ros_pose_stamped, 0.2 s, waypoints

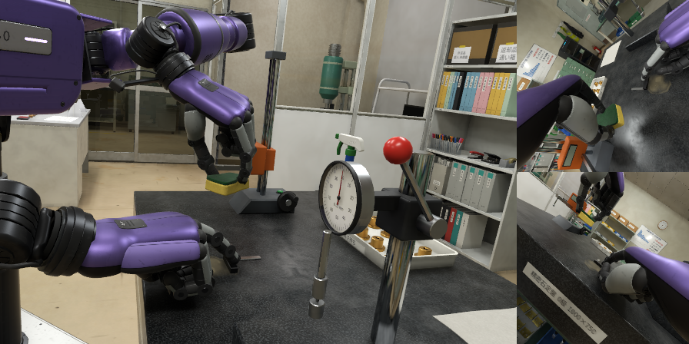R 829 -112 -27, 23 42 -88, 43 76 48, 0, tips 57 137 165, 50 192 212, 10 70 112, -17 66 103, -39 66 96. L 739 142 143, 9 31 -95, -99 -5 -11, 27, tips 26 -44 218, 26 -119 220, 11 -76 127, -17 -71 114, -37 -69 103. Camera 1171 -623 360, -41 88 -23, 89 44 10
right_pose: {position: {x: 0.8287, y: -0.1116, z: -0.0272}, orientation: {x: 0.246, y: 0.937, z: 0.239, w: 0.059}}
right_gripper: {position: 0.0000}
right_thumb: {thumb_x: 0.0567, thumb_y: 0.1370, thumb_z: 0.1652}
right_index: {index_x: 0.0504, index_y: 0.1922, index_z: 0.2124}
right_middle: {middle_x: 0.0097, middle_y: 0.0705, middle_z: 0.1116}
right_ring: {ring_x: -0.0174, ring_y: 0.0659, ring_z: 0.1027}
right_little: {little_x: -0.0386, little_y: 0.0658, little_z: 0.0955}
left_pose: {position: {x: 0.7394, y: 0.1420, z: 0.1430}, orientation: {x: -0.721, y: 0.673, z: 0.076, w: 0.146}}
left_gripper: {position: 0.0270}
left_thumb: {thumb_x: 0.0262, thumb_y: -0.0444, thumb_z: 0.2182}
left_index: {index_x: 0.0261, index_y: -0.1192, index_z: 0.2200}
left_middle: {middle_x: 0.0114, middle_y: -0.0760, middle_z: 0.1267}
left_ring: {ring_x: -0.0170, ring_y: -0.0710, ring_z: 0.1136}
left_little: {little_x: -0.0370, little_y: -0.0685, little_z: 0.1026}

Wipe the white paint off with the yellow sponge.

right_pose: {position: {x: 0.8279, y: -0.1138, z: -0.0372}, orientation: {x: 0.246, y: 0.942, z: 0.219, w: 0.056}}
right_thumb: {thumb_x: 0.0574, thumb_y: 0.1369, thumb_z: 0.1654}
right_index: {index_x: 0.0492, index_y: 0.1800, index_z: 0.2164}
right_middle: {middle_x: 0.0096, middle_y: 0.0698, middle_z: 0.1123}
right_ring: {ring_x: -0.0174, ring_y: 0.0660, ring_z: 0.1032}
right_little: {little_x: -0.0382, little_y: 0.0659, little_z: 0.0954}
left_pose: {position: {x: 0.6960, y: 0.1500, z: 0.1710}, orientation: {x: -0.645, y: 0.747, z: 0.079, w: 0.141}}
left_gripper: {position: 0.0119}
left_thumb: {thumb_x: 0.0265, thumb_y: -0.0480, thumb_z: 0.2173}
left_index: {index_x: 0.0264, index_y: -0.1152, index_z: 0.2199}
left_middle: {middle_x: 0.0113, middle_y: -0.0762, middle_z: 0.1270}
left_little: {little_x: -0.0373, little_y: -0.0686, little_z: 0.1028}
